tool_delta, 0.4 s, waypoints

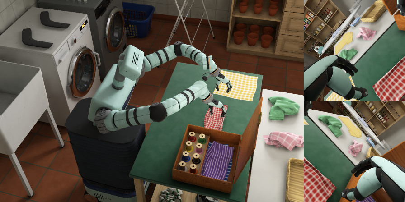R 288 1398 1330, 3 100 -1, 95 -3 -31, 43, tips 13 11 105, 17 67 106, 4 67 106. L 348 1397 1519, 3 100 -1, -95 4 30, 43, tips 13 -11 105, 18 -67 106, 4 -67 106. Base. Camera 1550, -4 69 72, 100 5 0

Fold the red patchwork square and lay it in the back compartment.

R498522592503501500501t500500500i500500500m500500500 L502477592497500500501t500501500i500500500m500500500 B500500500
